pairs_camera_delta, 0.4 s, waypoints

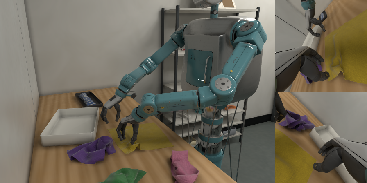R -138 154 1141, 2 96 29, -94 12 -33, 38, tips 15 21 124, 21 73 125, 4 74 125. L -45 215 955, -10 97 21, 76 21 -61, 39, tips 15 -20 124, 21 -73 125, 4 -74 125. Base. Camera 532, -2 -96 -29

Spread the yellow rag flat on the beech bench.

R: position x=+21 y=-3 z=+9 rotation rx=+0.0 ry=+2.5 rz=+0.8 grip=+1 thumb thumb_x=+0 thumb_y=+0 thumb_z=+0 index index_x=+0 index_y=-1 index_z=+0 middle middle_x=+0 middle_y=+0 middle_z=+0 | L: position x=+13 y=-5 z=-5 rotation rx=+2.9 ry=-23.5 rz=-9.4 grip=-1 thumb thumb_x=+0 thumb_y=+0 thumb_z=+0 index index_x=+0 index_y=+0 index_z=+0 middle middle_x=+0 middle_y=+0 middle_z=+0 | base forward=+0 left=+0 turn_left=+0.0
